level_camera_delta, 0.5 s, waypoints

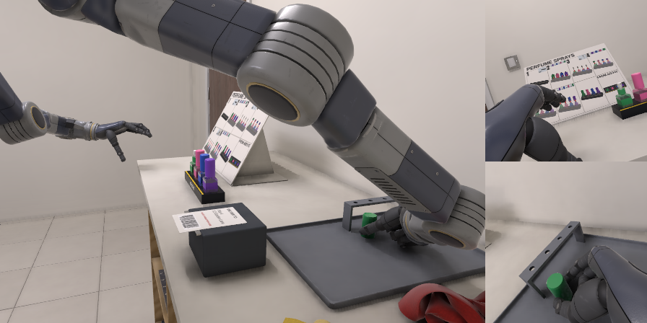R 260 285 614, -52 58 63, 79 5 61, 12, tips 15 28 124, 15 65 125, 6 45 63, -10 42 57, -21 41 52. L -362 220 1110, 73 66 -15, -67 66 -33, 96, tips 15 12 123, 21 -106 124, 4 -106 125, -13 -107 122, -28 -104 102. Base. Camera 1149, 0 24 97, 100 -1 0

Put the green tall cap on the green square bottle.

R494501485500512500488t501507498i501493498m500500500r500499501l500500500 L500500500 B501500501
